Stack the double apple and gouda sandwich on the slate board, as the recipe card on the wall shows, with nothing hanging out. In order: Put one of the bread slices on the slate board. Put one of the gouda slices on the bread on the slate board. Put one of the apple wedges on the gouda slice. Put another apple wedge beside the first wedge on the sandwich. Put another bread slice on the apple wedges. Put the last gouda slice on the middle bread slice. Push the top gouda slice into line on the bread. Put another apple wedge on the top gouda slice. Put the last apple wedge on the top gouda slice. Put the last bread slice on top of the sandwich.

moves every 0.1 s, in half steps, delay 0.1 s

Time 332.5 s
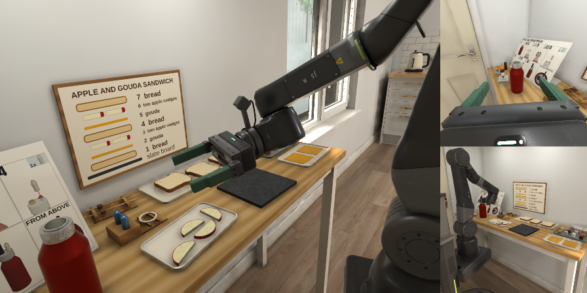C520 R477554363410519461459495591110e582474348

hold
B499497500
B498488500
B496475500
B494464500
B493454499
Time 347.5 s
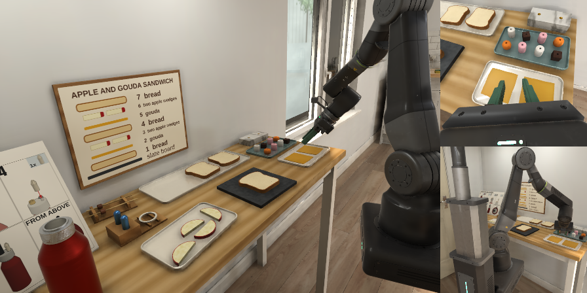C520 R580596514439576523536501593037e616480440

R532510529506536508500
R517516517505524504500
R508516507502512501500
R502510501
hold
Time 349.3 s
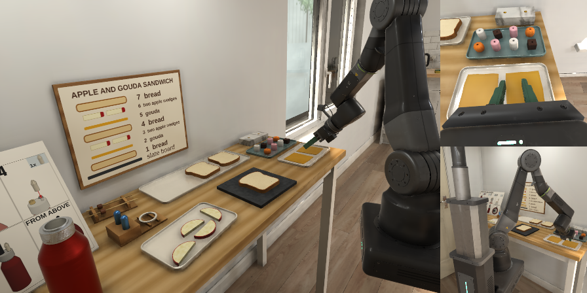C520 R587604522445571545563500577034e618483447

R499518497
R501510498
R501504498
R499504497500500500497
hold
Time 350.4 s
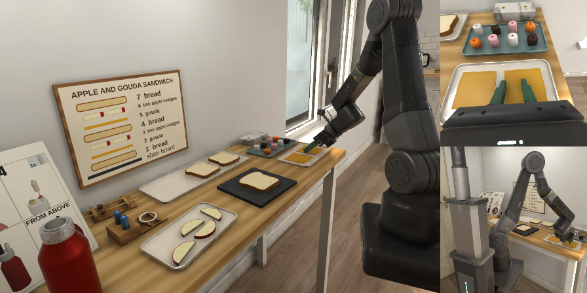C520 R587609522445570545564500577024e618485451

R499504497498500499490
R499502497498500499490
R499502497500500500493
R499504497500500500493
hold
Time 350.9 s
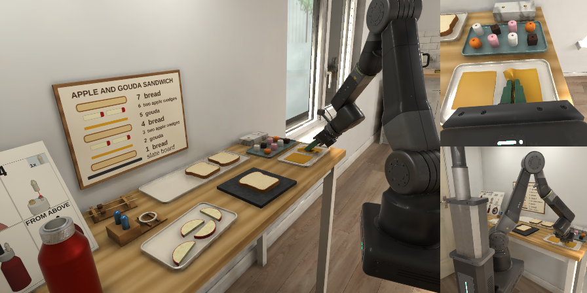C520 R587609523445570545564500577004e618484451

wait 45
R499502497
R499498497
R499492497
R499482497
R499470497
R498460499
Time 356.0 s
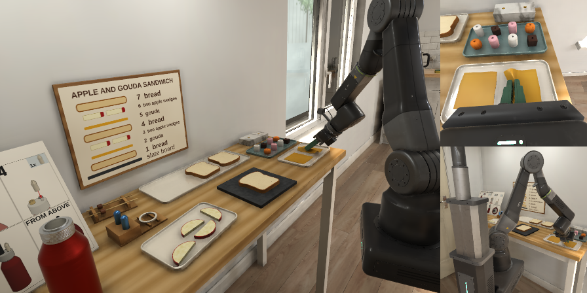C520 R587607522445571545564500577004e618484449

R498454499
R501452498
R501458498
R498466499
R498478499
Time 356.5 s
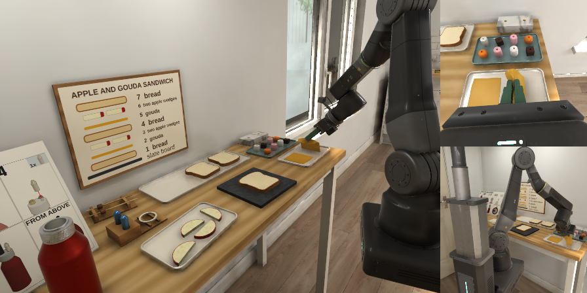C520 R587596522445571545564500577004e618479438

R499488497
hold
R501498498
hold
hold
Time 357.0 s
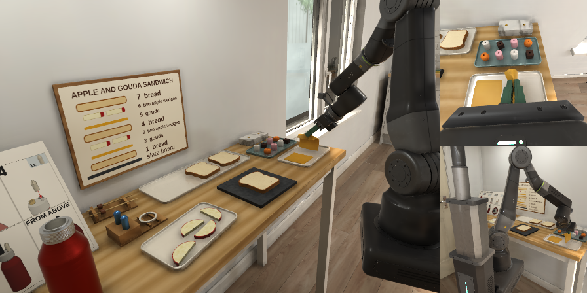C520 R587592522445571545564500577004e618479435

hold
hold
hold
hold
hold
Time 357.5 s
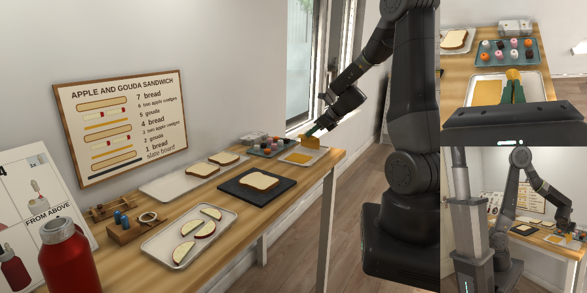C520 R587593522445571545564500577004e618479435

hold
hold
hold
hold
R497498497
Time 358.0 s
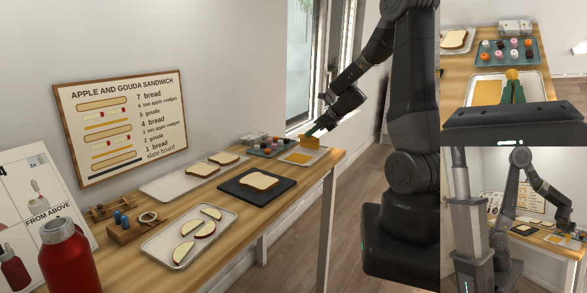C520 R587593522445571545564500577004e618479435

R488494487500494500500
R476490472500486500500
R459484454500476500500
R440478436500464500500
R425472420500454500500
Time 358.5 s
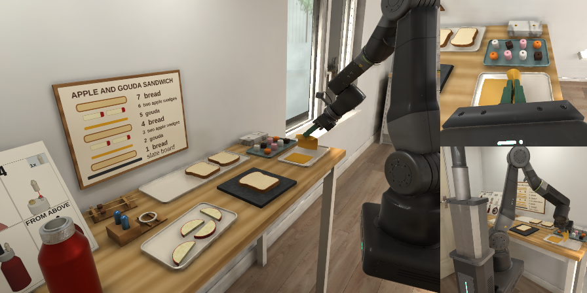C520 R581591517441571539555500583004e618478432

R415472406500446500500
R409474399500442500500
R407478399500440500500
R407484397499438502500
R407490397499436502500
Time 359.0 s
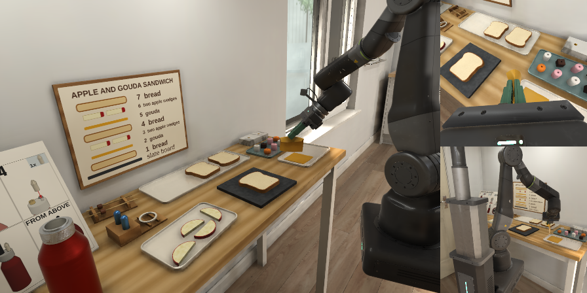C520 R561584495430571510514500599004e615476423

R409500399499436502500
R411508400497436501500
R417514406498442499500
R426516416500448500500
R440516430499458502500
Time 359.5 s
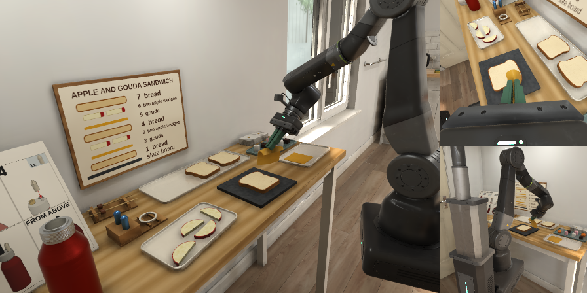C520 R533585465439571466452500588004e605478426

R452518444499468502500
R471526462499478502500
R491534478
R507534486
R517530483500498500500
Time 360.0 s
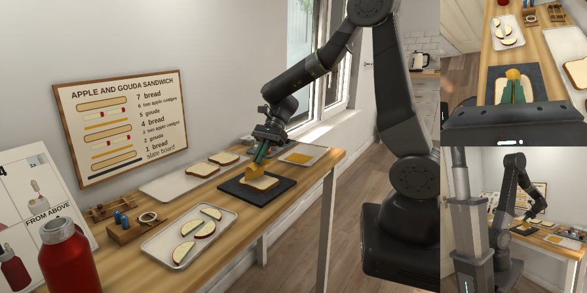C520 R523590452449571451430500572004e594481431

R520528480
R521526478500500500500
R521526478
R520526480
R516526485
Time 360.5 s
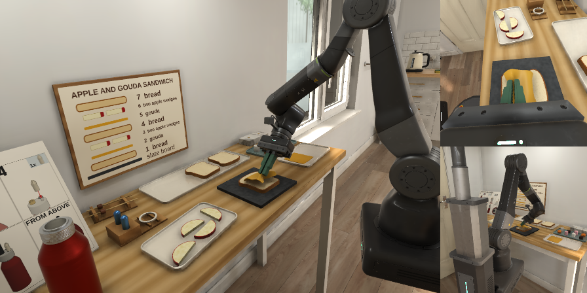C520 R528600446449571450430500571004e592482432

R510522491
R506512496
hold
hold
R501500498
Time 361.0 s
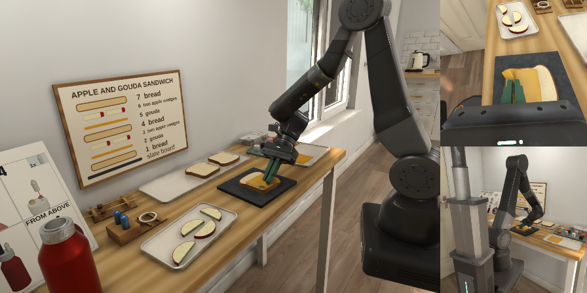C520 R530604444449571450430500571004e591483434

R501500498500500500508
hold
R498500499500500500518
R494500504
R493500508500500500526
R492500510
R491500507500500500506
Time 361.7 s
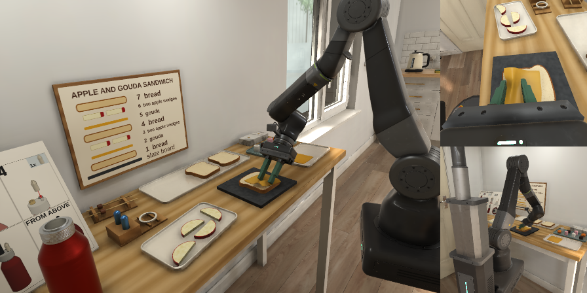C520 R529604445449570450430500571031e590483434

R492500506
R494500506
hold
hold
hold
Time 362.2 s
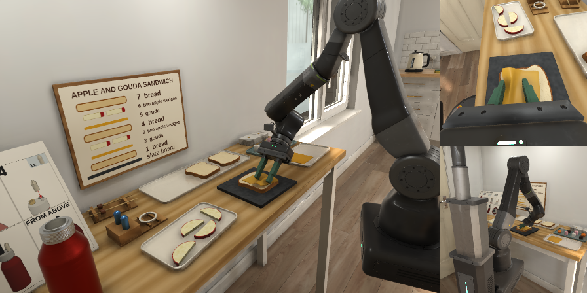C520 R527604447449570450430500571037e588484436

hold
hold
R502500501
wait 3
R500500500500494500500
R499500502500488500503
R497500503500484500500
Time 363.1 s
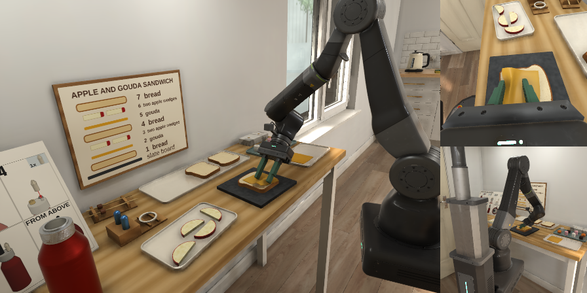C520 R527604447450570449429500570037e588485436

R494498504502484501500
R495500502502486501500
R497500501500488500500
hold
R500498500500498500500
